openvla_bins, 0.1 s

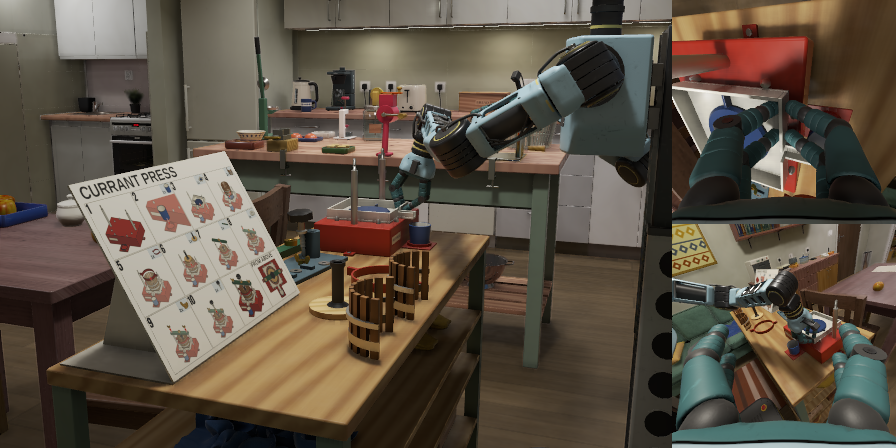R 408 -278 1837, -77 32 -55, -57 5 82, 112, tips 19 -66 131, 19 66 131, -19 66 131, -19 -66 131. L 170 -45 1775, -28 91 29, 89 37 -28, 3, tips 19 8 130, 19 -11 131, -19 -10 131, -19 9 130. Base. Camera 424, 0 -98 -21

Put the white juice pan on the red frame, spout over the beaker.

128 128 128 128 128 128 255 128 128 128 128 128 128 128 128 128 128 128 128 126 118 122 129 127 127 39 128 131 128 128 126 128 128 126 128 128 131 128 128 128 128
